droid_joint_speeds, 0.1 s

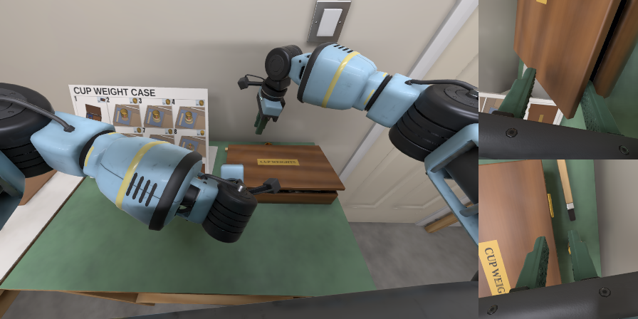R joints 119 20 -90 62 96 -80 -47, 653 -110 141, 11 20 -97, 99 -3 11, 24. L joints 124 9 -111 121 39 -88 26, 475 -16 100, 77 -7 -64, -64 6 -77, 51. Torso joints 416. Base. Camera 188 -7 484, 68 -6 -73, -8 -100 0

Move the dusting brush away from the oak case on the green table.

[-0.17, -0.64, 0.05, -0.95, -0.02, 0.08, -0.33, 0.78, -0.02, 0.00, -0.02, -0.01, -0.02, 0.01, 0.01, 0.54, 0.006, 0.000, 0.000, 0.00]
